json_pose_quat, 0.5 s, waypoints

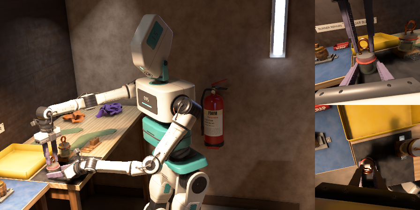R 624 -173 91, 0 0 -100, -91 -41 0, 35. L 625 -174 22, 55 -78 -31, -82 -57 0, 60. Base. Camera 953 1556 921, -46 -83 -32, -86 50 -6
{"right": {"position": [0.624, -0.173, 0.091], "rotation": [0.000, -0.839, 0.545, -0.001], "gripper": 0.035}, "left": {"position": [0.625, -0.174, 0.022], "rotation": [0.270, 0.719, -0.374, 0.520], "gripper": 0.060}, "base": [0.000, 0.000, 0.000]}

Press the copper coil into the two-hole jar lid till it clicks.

{"right": {"position": [0.623, -0.173, 0.071], "rotation": [-0.001, -0.836, 0.549, 0.000], "gripper": 0.020}, "left": {"rotation": [0.272, 0.716, -0.373, 0.523], "gripper": 0.056}}
